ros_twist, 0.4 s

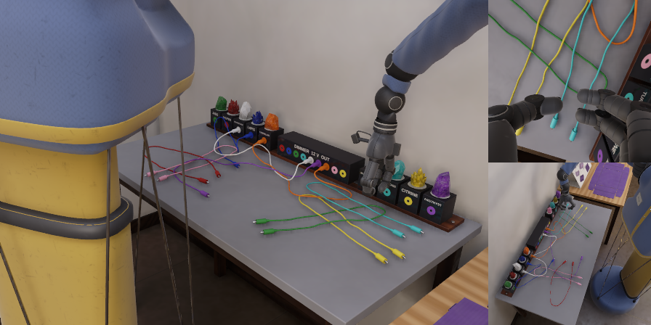R 462 -585 86, -7 3 -100, 96 -27 -7, 18, tips 0 -21 158, 15 19 160, -15 19 160. Base. Camera -837 -649 723, 86 30 -41, 34 -94 2

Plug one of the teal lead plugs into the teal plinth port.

twist: {linear: {x: -0.129, y: -0.182, z: -0.044}, angular: {x: -0.06, y: -0.13, z: -0.72}}
gripper: {position: 0.018}
thumb: {thumb_x: 0.000, thumb_y: 0.000, thumb_z: 0.000}
index: {index_x: 0.000, index_y: 0.000, index_z: 0.000}
middle: {middle_x: 0.000, middle_y: 0.000, middle_z: 0.000}
cmd_vel: {linear: {x: 0.000, y: 0.000}, angular: {z: 0.000}}
